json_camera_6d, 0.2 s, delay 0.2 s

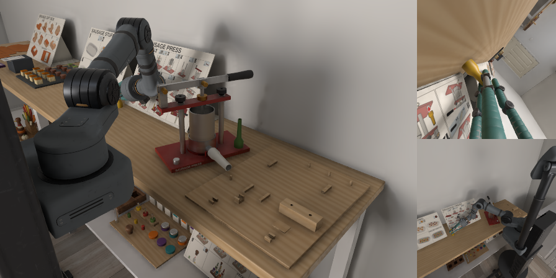R -401 -201 1395, -67 -1 74, -70 31 -64, 26. Base. Camera 546, 0 -88 -47
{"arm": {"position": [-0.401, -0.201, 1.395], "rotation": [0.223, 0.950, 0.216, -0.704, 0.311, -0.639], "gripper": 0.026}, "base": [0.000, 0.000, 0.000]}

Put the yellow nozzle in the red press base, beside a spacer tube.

{"arm": {"position": [-0.381, -0.221, 1.345], "rotation": [0.226, 0.949, 0.219, -0.697, 0.314, -0.644], "gripper": 0.000}, "base": [0.000, 0.000, 0.000]}
